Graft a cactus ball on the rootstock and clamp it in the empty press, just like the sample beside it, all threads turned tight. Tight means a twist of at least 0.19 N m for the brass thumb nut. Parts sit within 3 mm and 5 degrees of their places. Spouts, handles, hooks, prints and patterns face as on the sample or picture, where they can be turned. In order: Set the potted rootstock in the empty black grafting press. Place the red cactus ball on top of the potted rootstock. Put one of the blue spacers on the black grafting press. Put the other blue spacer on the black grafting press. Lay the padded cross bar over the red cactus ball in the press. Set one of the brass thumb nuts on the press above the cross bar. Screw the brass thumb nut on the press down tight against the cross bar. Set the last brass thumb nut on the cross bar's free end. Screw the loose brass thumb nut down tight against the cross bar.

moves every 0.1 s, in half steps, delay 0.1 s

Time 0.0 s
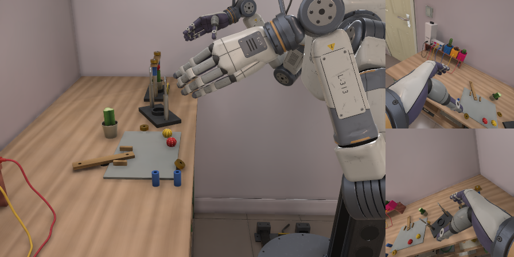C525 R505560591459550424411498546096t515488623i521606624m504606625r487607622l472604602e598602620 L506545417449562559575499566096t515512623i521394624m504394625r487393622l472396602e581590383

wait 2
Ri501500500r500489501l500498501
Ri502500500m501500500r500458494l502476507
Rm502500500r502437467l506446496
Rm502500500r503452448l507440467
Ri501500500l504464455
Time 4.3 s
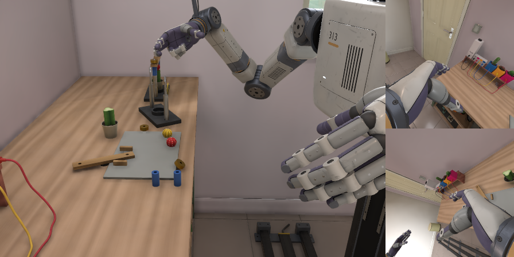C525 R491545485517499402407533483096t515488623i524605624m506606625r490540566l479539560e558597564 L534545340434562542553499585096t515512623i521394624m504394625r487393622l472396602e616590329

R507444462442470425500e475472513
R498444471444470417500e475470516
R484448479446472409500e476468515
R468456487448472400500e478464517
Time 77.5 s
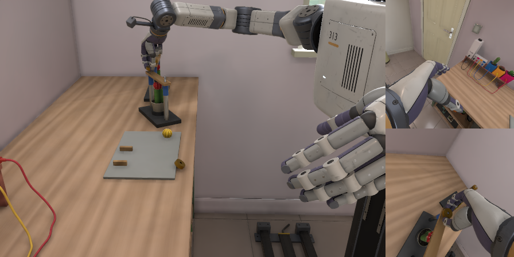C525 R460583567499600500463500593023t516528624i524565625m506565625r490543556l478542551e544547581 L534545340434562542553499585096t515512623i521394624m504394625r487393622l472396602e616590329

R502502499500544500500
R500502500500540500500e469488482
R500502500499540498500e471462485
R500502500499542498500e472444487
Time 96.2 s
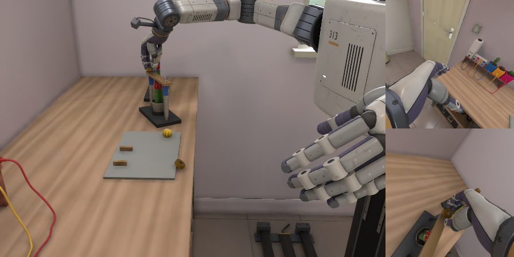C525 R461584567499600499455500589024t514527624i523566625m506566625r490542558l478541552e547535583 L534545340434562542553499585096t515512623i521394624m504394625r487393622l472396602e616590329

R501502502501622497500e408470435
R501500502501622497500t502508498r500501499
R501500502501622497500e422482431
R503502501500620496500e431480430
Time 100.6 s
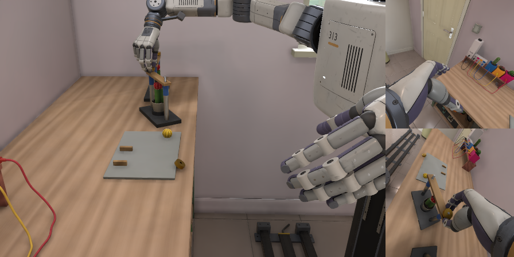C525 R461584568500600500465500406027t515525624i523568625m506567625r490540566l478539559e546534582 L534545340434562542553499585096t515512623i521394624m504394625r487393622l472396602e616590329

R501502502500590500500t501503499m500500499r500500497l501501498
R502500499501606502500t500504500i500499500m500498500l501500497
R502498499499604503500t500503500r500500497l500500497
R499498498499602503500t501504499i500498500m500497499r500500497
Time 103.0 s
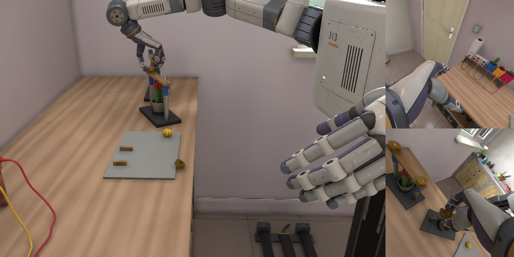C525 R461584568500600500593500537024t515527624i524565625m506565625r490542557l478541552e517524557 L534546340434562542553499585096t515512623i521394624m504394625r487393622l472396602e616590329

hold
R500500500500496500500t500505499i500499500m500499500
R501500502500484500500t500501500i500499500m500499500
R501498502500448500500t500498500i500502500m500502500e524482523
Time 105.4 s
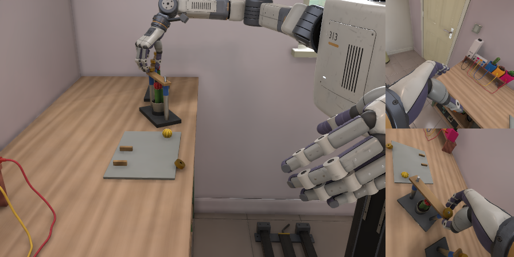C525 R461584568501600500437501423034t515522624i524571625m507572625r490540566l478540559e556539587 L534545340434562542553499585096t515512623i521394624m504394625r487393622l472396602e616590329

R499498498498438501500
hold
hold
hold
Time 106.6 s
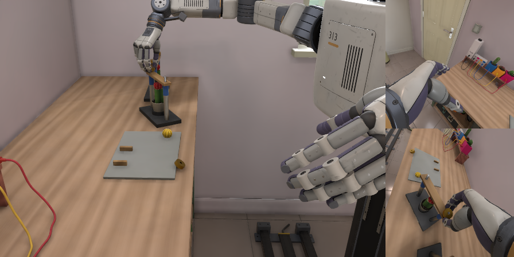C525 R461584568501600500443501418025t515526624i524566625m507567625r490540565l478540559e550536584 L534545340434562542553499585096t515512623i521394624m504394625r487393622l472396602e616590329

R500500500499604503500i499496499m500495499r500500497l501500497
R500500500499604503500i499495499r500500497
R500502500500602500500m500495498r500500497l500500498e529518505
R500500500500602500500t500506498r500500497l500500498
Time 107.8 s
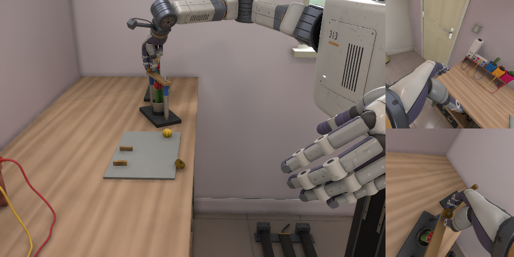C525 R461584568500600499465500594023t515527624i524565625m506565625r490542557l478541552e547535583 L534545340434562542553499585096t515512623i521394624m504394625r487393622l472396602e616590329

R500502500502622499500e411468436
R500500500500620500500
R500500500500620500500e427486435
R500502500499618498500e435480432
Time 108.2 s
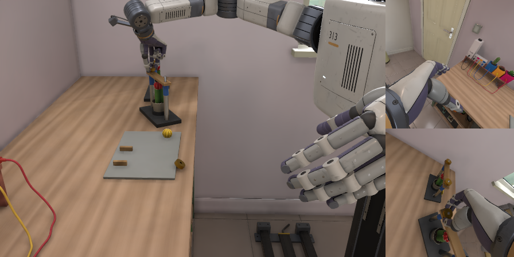C525 R461584568500600500544500590023t515527624i524565625m506565625r490542557l478541552e530529571 L534545340434562542553499585096t515512623i521394624m504394625r487393622l472396602e616590329

R500500500500606500500e444470436
R500498500500590500500e457474444
R500500500500558500500
R500500500500526500500
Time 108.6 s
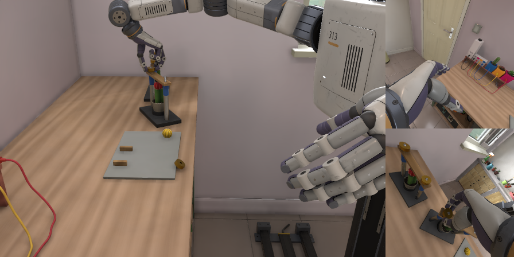C525 R461584568500600500591500542023t515527624i524565625m506566625r490542557l478541552e519524559 L534545340434562542553499585096t515512623i521394624m504394625r487393622l472396602e616590329

hold
hold
R500500500500494500500m500497499
R500500500500484500500t500502500i500499500m500499500e505490504
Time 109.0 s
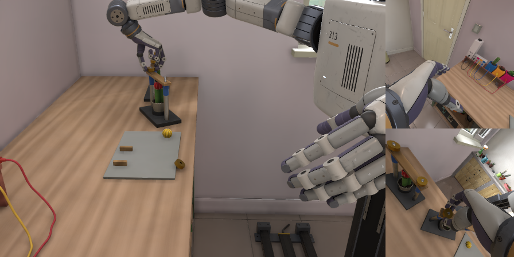C525 R461585568500600500593500537023t515527624i524565625m506566625r490542557l478541552e517524557 L534545340434562542553499585096t515512623i521394624m504394625r487393622l472396602e616590329

R500500500500448500500t500499500i500501500m500501500
R500500500500408500500t500497500i500503500m500503500
R502502499500382500500t500495500i500505500m500505500
R501500502500380500500m500504500
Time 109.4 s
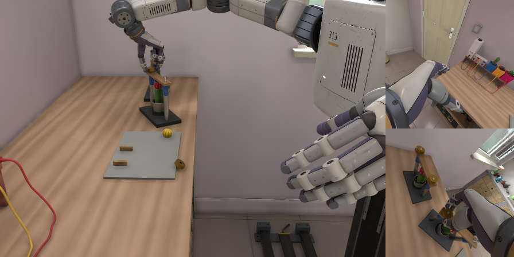C525 R461585568500600500570500572028t515525624i524568625m506568625r490542557l478541552e521522561 L534545340434562542553499585096t515512623i521394624m504394625r487393622l472396602e616590329

R501500502500378500500r500500502l500500502e576528574
R499500498500378500500m500501500r500500503
R500500500500380500500r500499504l501497503
R500500500500380500500r500500504l501498503e594566565
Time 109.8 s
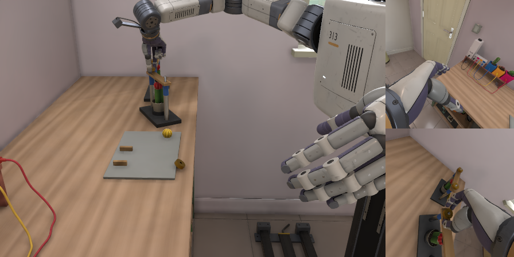C525 R461585568500600500495500600034t515522624i524571625m506571625r490542560l478541554e536525575 L534545340434562542553499585096t515512623i521394624m504394625r487393622l472396602e616590329

R503500501500378500500r500500502l501499503
R501500502500378500500r500500502
R501500502500380500500r500500502l500500502
R500500500498382501500
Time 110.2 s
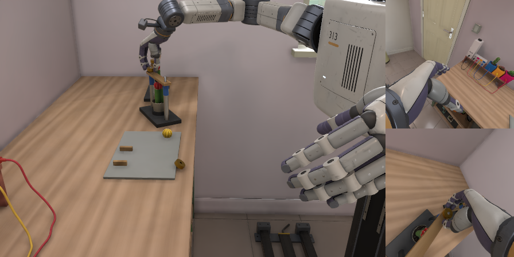C525 R461584568501600500424500565035t515522624i524571625m506572625r490542563l479539557e554537586 L534545340434562542553499585096t515512623i521394624m504394625r487393622l472396602e616590329

R500502500498390501500i499501500r500499501
R498500501498398501500r500499501l500500501
R498502501498402501500
R499502503498402501500r500499501
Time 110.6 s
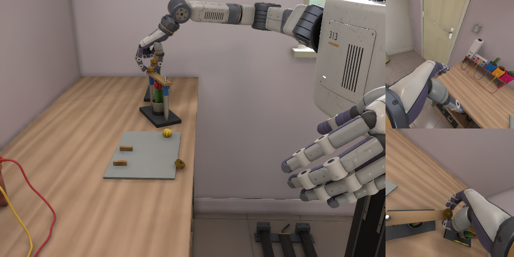C525 R461584568500600501400500498035t515522625i523572625m506572625r490541565l479539559e565543589 L534545340434562542553499585096t515512623i521394624m504394625r487393622l472396602e616590329

R499500503500402500500
R500500500500398500500
R499500498500394500500
R499500498498400501500
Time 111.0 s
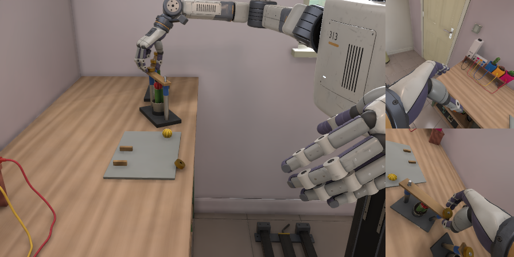C525 R461585568500600500423501437035t515522625i523572625m506572625r490540566l479539559e560541588 L534545340434562542553499585096t515512623i521394624m504394625r487393622l472396602e616590329

R499498498498408501500
R499500498500436500500e438472471
R499500498500466500500
hold
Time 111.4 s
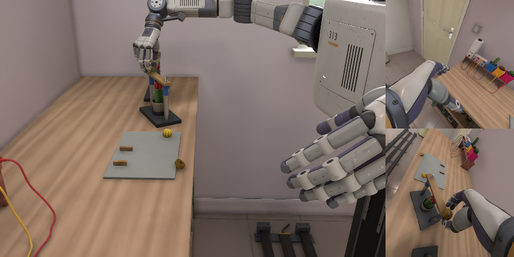C525 R461585568500600500466500406035t515522625i523572625m506572625r490540566l479539559e547535583 L534545340434562542553499585096t515512623i521394624m504394625r487393622l472396602e616590329

hold
hold
R500500500
Rt500502500i500499500m500499500
Rt500506500i500495500m500495500
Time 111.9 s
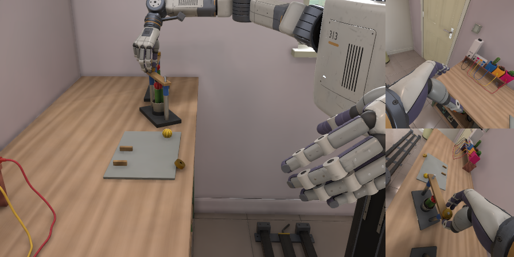C525 R461584568500600500467500405035t515522625i523572625m506572625r490540566l479539559e545534582 L534545340434562542553499585096t515512623i521394624m504394625r487393622l472396602e616590329

hold
R501500502500508500500t500504500i500495500m500495500
R500500500500518500500t500503499i500500499m500500499
R500500500500546500500r500500498l500501498
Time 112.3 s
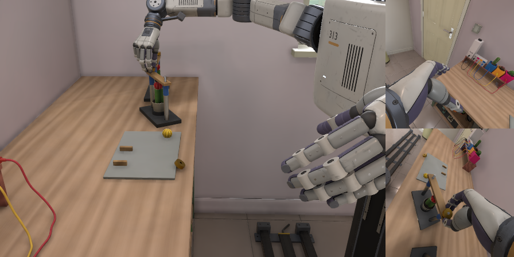C525 R461584568500600500466500406026t515526625i523567625m506567625r490540566l479539559e546534582 L534545340434562542553499585096t515512623i521394624m504394625r487393622l472396602e616590329

R500500500502580499500t501505499i500499500m500498500r500500497
R502500499500602500500l501501498
R502500499501606502500m500498500r500501498l501500498
R501500497499602503500i500498500e559534514
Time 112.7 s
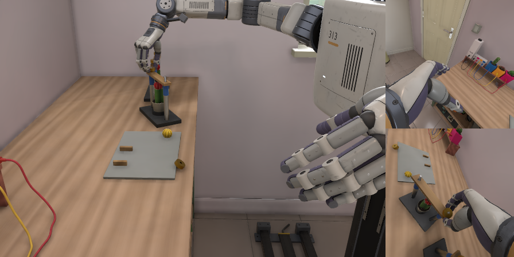C525 R461585568501600500428501430024t514527624i523567625m506566625r490540563l479540557e557539587 L534545340434562542553499585096t515512623i521394624m504394625r487393622l472396602e616590329

R499500498501602502500l500500499
R499500498500602500500
R499500498500602500500
R499500498501604502500
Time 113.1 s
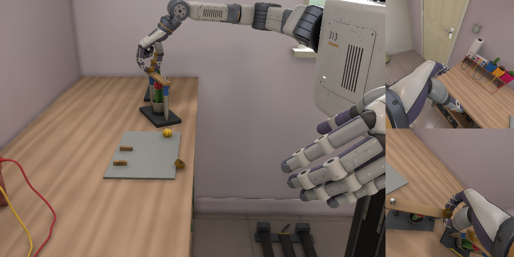C525 R461585568501600500400501491024t514527624i524567626m506566625r491541562l479540556e565543589 L534545340434562542553499585096t515512623i521394624m504394625r487393622l472396602e616590329

R499500498501606502500
R499500498502614499500
R497500499502620499500e417460470
R497500499502622499500
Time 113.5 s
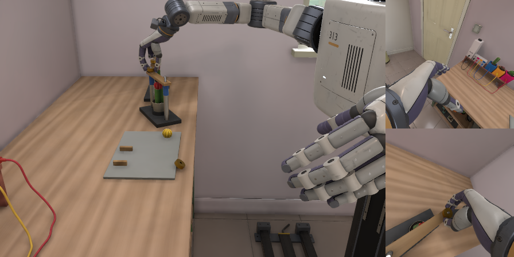C525 R461585568500600499419501558024t514527624i524567626m506566625r491541562l479540556e558540587 L534545340434562542553499585096t515512623i521394624m504394625r487393622l472396602e616590329

R498500501502622499500e401450450
R498500501502622499500
R498498501502622499500
R498500501501622497500
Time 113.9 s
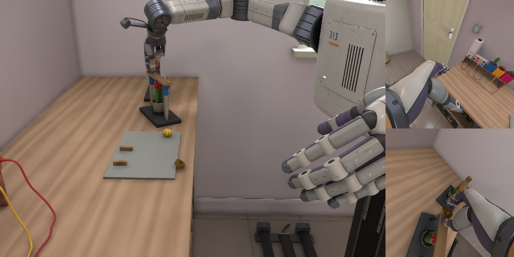C525 R461585568499600499486501599025t514527624i524567626m506566625r491541562l479540556e540532579 L535545340434562542553499585096t515512623i521394624m504394625r487393622l472396602e616590329

R498500501501622497500e418484432
R500500500501622497500e427480431
R500500500501614497500e436468430
R501498502501600497500e449468435
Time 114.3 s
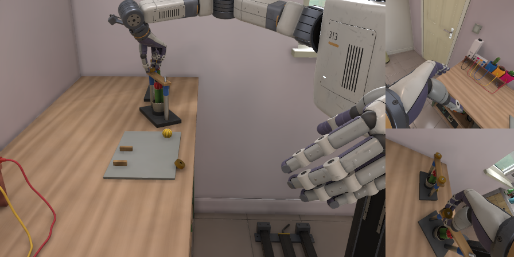C525 R461585568499600500562501578025t513527624i524567625m506566625r491541562l479540556e525528567 L534545340434562542553499585096t515512623i521394624m504394625r487393622l472396602e616590329

R499498503502574499500
R501498502500538500500e482490476
hold
R501498502
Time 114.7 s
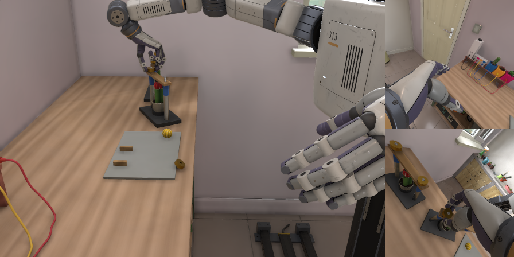C525 R461585568500600500593500538025t514527624i524567626m506566625r491541562l479540556e518524558 L534546340434562542553499585096t515512623i521394624m504394625r487393622l472396602e616590329

R501500502500500500500
hold
hold
R501500502500494500500t502503500
R501500502500484500500t501501500i500499500m500499500
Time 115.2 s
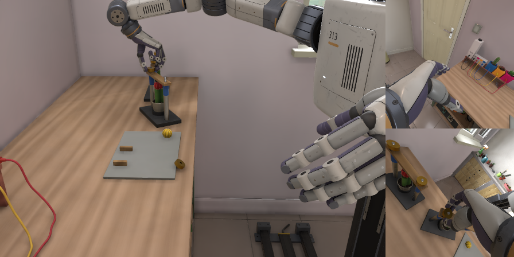C525 R461585568500600500593500537025t514527624i524567626m506566625r491541562l479540556e518523557 L534545340434562542553499585096t515512623i521394624m504394625r487393622l472396602e616590329

R501498502500448500500t500499500i500501500m500501500
R499500503500408500500t500497500i500503500m500504500
R501500502500382500500t500496500i500505500m500506500
R502500499500378500500
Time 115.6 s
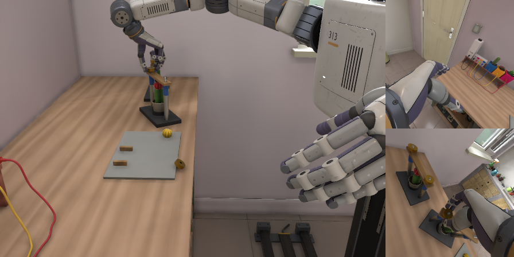C525 R461585568500600500577500564028t514525625i524568626m506567625r491541562l479540556e521522561 L534545340434562542553499585096t515512623i521394624m504394625r487393622l472396602e616590329

R501500497500378500500m500502500e575528573
R499502498500378500500i500501500r500500502l500500502
R500500500500380500500t501500500e589562571
R500500500500378500500
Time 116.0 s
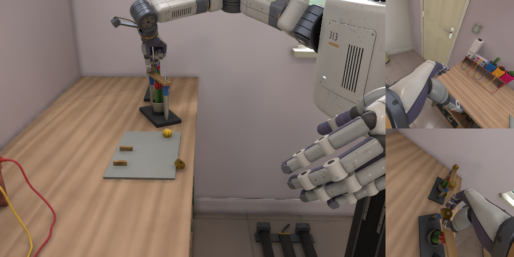C525 R461585568500600500505500600035t514522625i524572626m506572625r491541563l479540556e536525575 L534545340434562542553499585096t515512623i521394624m504394625r487393622l472396602e616590329

R501500502500378500500r500500502l500500502
R501500502500378500500
R500500500498382501500
R500500500498384501500r500499501
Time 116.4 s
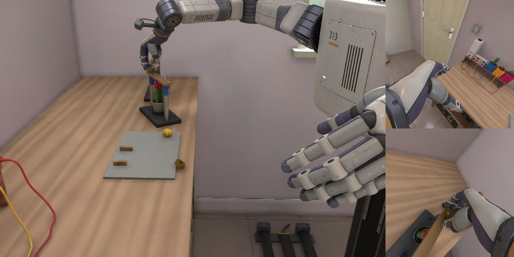C525 R461585568501600500430501572035t515522625i524572626m506572625r491541565l479540559e554537586 L534545340434562542553499585096t515512623i521394624m504394625r487393622l472396602e616590329

R501500502498390501500
R499502503498398501500
R498502501498402501500
R498500501498402501500
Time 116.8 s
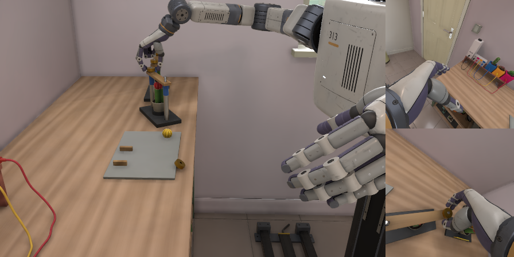C525 R461585568501600500400501506035t515522625i524572626m506572625r491540566l479540559e565544589 L534545340434562542553499585096t515512623i521394624m504394625r487393622l472396602e616590329

R500500500500400500500
R500500500500398500500
R498500501500396500500
R498500501498400501500
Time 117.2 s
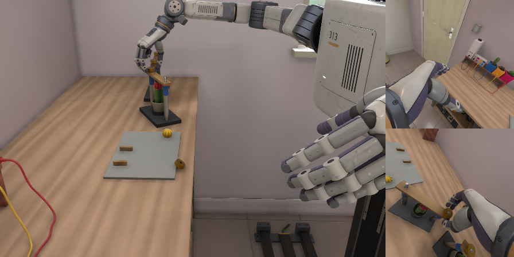C525 R461585568501600500418501443035t515522625i524572626m506572625r491540566l479540559e560541588 L534545340434562542553499585096t515512623i521394624m504394625r487393622l472396602e616590329

R499500498498410501500
R501500497498434501500
R499498498500466500500
R500500500
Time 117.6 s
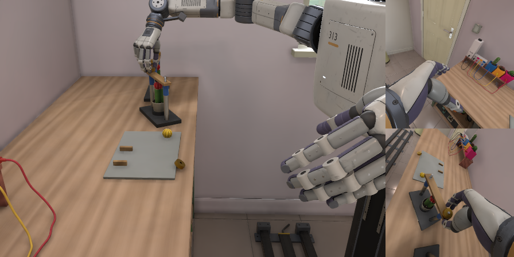C525 R461585568500600500463500407035t515522625i524572626m506572625r491540566l479540559e547535583 L534545340434562542553499585096t515512623i521394624m504394625r487393622l472396602e616590329

hold
hold
hold
Rt500502500i500498500m500499500
Rt500506500i500494500m500495500
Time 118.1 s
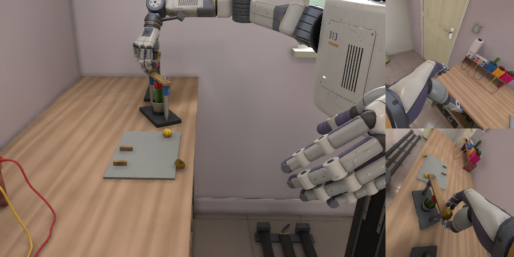C525 R461585568500600500467500405035t515522625i524572626m506572625r491540566l479540559e545535582 L534545340434562542553499585096t515512623i521394624m504394625r487393622l472396602e616590329

R501500502500502500500
R500500500500512500500t500504500i500496500m500495500
R500500500500528500500t501504499i500498499m500499499r499500499l500500499
R500500500500560500500r499500498l500500498
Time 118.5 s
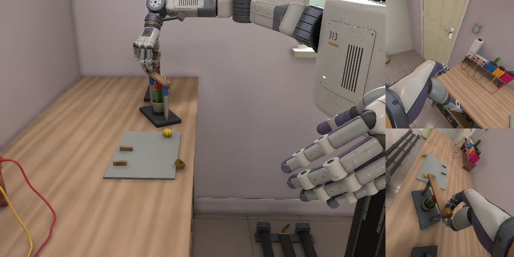C525 R461585568500600500465500406026t515526625i524567626m506567625r491540566l479540559e546535582 L534545340434562542553499585096t515512623i521394624m504394625r487393622l472396602e616590329

R501500502500590500500t501505499i500498500m500499500r500500497
R503500501501606502500m500498500l501500498
R502498499501604502500i499497500r500501498
R499500498500602500500i499496499e549528509
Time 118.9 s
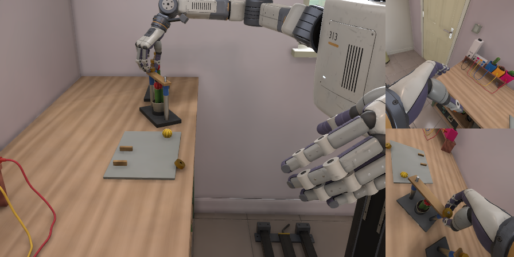C525 R461585568501600500423501436024t515528624i524567626m506567625r490540564l479540557e559540587 L534545340434562542553499585096t515512623i521394624m504394625r487393622l472396602e616590329

R499500498500602500500
R500500500500602500500
R500500500500602500500
R498500501500606500500
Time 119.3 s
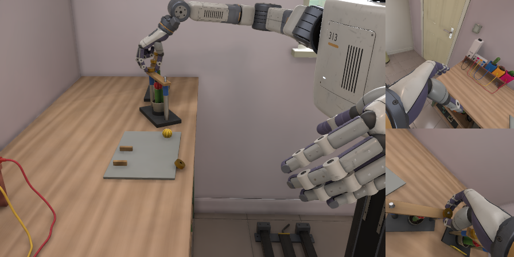C525 R461585568501600500400501498024t514528624i524566626m506567625r490541563l479540556e565544589 L534545340434562542553499585096t515512623i521394624m504394625r487393622l472396602e616590329

R498500501501612502500
R499500503501618502500
R499500503500620500500e413456465
R498500501500622500500
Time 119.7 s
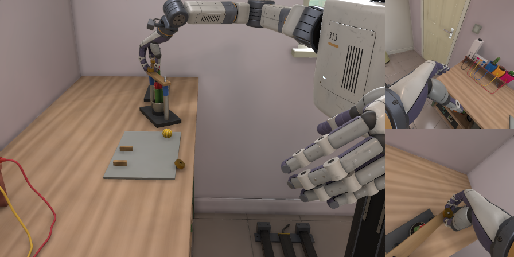C525 R461585568500600500424500565024t512528624i524565625m507567625r490541563l479540556e557540587 L534545340434562542553499585096t515512623i521394624m504394625r487393622l472396602e616590329

R498498501500622500500t506504500i499498500m499497499r500500499l500500499e399452446
R499500498500622500500
R500498500501622497500
R502500499501620497500t504503499i500501500m500497499e417478434
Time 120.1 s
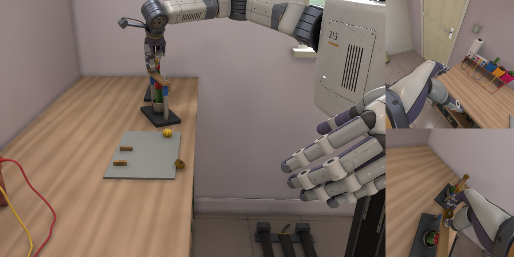C525 R461585568499600500495500600023t513528625i524564625m506568626r490540562l479540556e539531578 L534546340434562542553499585096t515512623i521394624m504394625r487393622l472396602e616590329

R502502499499622498500t502501499i500502500l500500501
R502500496500620500500i500501500r500500501e432474432
R502500496500608500500t499501500i500499500e442470435
R498496497500590500500t499501500e458468442
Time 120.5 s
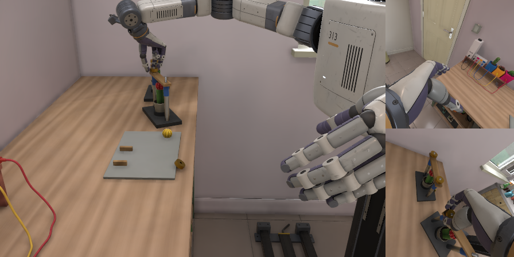C525 R461585568500600500568500573021t516530624i524565625m506568625r490540562l478540556e524528565 L534545340434562542553499585096t515512623i521394624m504394625r487393622l472396602e616590329

R499500498500558500500r500501500
R499500498498526501500t499498501i500501500m500497500r500500502l501499503
Rm500496500
Rm500496500r500500502l500500502
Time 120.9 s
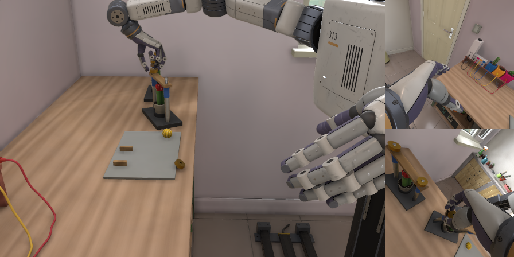C525 R461585568500600500593500537021t515530624i524564625m506568626r490541563l479539557e518524557 L534545340434562542553499585096t515512623i521394624m504394625r487393622l472396602e616590329

Ri500501500m500496499r500500502
R499500498t500491500i500509500m500506499
Rt500490500i500510500m499509499
Ri500508500m499510499
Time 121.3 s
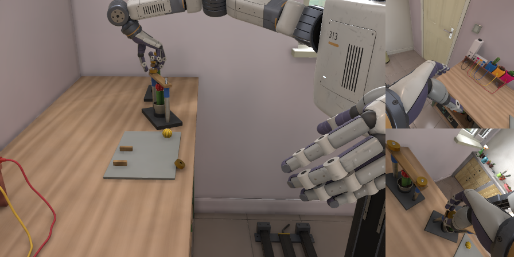C525 R461585568500600500593500537026t515526625i524567626m507567626r490540566l478539559e518524558 L534545340434562542553499585096t515512623i521394624m504394625r487393622l472396602e616590329

Rm500504500
hold
hold
R500496500e500490496
R500484500e500480493
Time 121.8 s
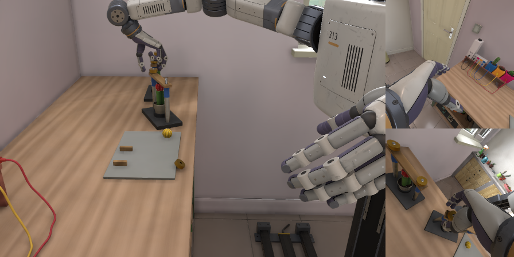C525 R461585568500600500593500537042t515519625i524575626m506576625r490540566l478539559e518524558 L534545340434562542553499585096t515512623i521394624m504394625r487393622l472396602e616590329

R502472499e503472493
R506470494e502472496
R510476489e507474500
R514486481
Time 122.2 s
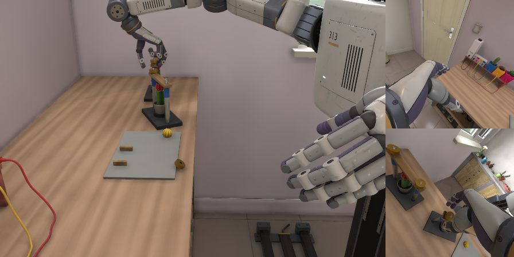C525 R462580568500600500593500537042t515519625i524575626m506576625r490540566l478539559e518520557 L534545340434562542553499585096t515512623i521394624m504394625r487393622l472396602e616590329

R516496480
R511500488
hold
hold
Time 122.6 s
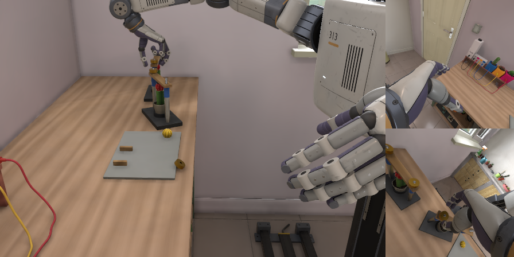C525 R464579564500600500593500537042t515519625i524575626m506576625r490540566l478539559e520517558 L534545340434562542553499585096t515512623i521394624m504394625r487393622l472396602e616590329

hold
hold
R500500500500458500500
R500502500500416500500e532494534
R500500500500390500500
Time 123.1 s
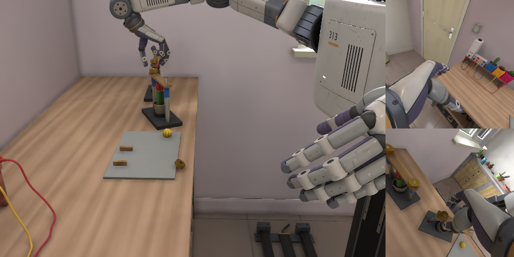C525 R464579564500600500590500544042t515519625i524575626m506576625r490540566l478539559e521517559 L534545340434562542553499585096t515512623i521394624m504394625r487393622l472396602e616590329

R500500500500388500500e555516560
R500500500500388500500e561532565
R500502500500390500500
R498500501501390502500e574556567
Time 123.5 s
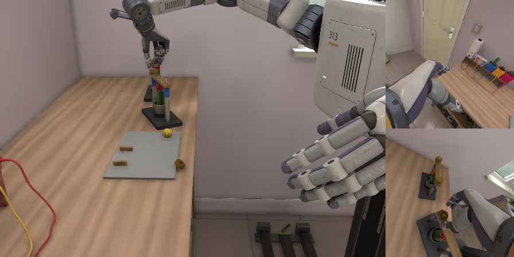C525 R464579564500600500536500593042t515519625i524575626m506576625r490540566l478539559e531519570 L534545340434562542553499585096t515512623i521394624m504394625r487393622l472396602e616590329

R500500500500390500500
R501500502500390500500
R501500502500390500500
R500500500500388500500
